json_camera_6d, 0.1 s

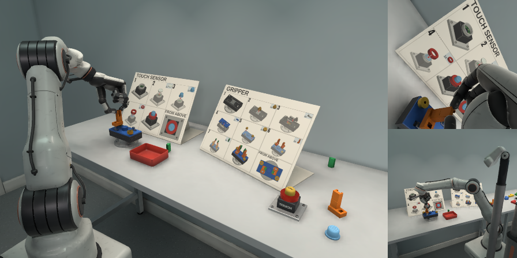R -333 -74 1215, 34 93 15, 62 -34 71, 6, tips 26 46 154, 26 83 157, 9 64 89, -14 61 79, -31 59 72. Base. Camera 521, -1 -93 -37
{"arm": {"position": [-0.333, -0.074, 1.215], "rotation": [-0.713, 0.147, 0.686, 0.615, -0.337, 0.712], "gripper": 0.006, "thumb": [0.026, 0.046, 0.154], "index": [0.026, 0.083, 0.157], "middle": [0.009, 0.064, 0.089], "ring": [-0.014, 0.061, 0.079], "little": [-0.031, 0.059, 0.072]}, "base": [0.000, 0.000, 0.000]}

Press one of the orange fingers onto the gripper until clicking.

{"arm": {"position": [-0.333, -0.071, 1.217], "rotation": [-0.713, 0.146, 0.685, 0.616, -0.335, 0.713], "gripper": 0.000, "thumb": [0.027, 0.061, 0.148], "index": [0.028, 0.069, 0.149], "middle": [0.009, 0.064, 0.089], "ring": [-0.014, 0.062, 0.079], "little": [-0.030, 0.059, 0.072]}, "base": [0.000, 0.000, 0.000]}
